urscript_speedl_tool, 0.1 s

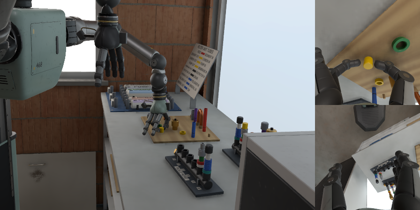R -140 212 1059, 0 100 0, 20 0 98, 126, tips 0 -75 145, 23 74 147, 0 74 147, -23 74 147. L 41 557 1569, 9 99 -12, 54 5 84, 29, tips 0 24 129, 23 -103 129, 0 -23 131, -23 -102 129. Base. Camera 573, 1 27 96, 100 -4 0

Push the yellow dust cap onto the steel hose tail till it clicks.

speedl(in_tool([0.000, 0.000, 0.000, 0.00, 0.00, 0.00]), a=5) # right
rq_move(0) # right
set_thumb([0.000, 0.000, 0.000]) # right
set_index([0.000, 0.000, 0.000]) # right
set_middle([0.000, 0.000, 0.000]) # right
set_ring([0.000, 0.000, 0.000]) # right
speedl(in_tool([0.000, 0.000, 0.000, 0.00, 0.00, 0.00]), a=5) # left
rq_move(207) # left
set_thumb([0.000, -0.031, 0.001]) # left
set_index([0.000, 0.000, 0.000]) # left
set_middle([0.000, 0.041, 0.006]) # left
set_ring([0.000, 0.000, 0.000]) # left
set_base([0.000, 0.000, 0.00])
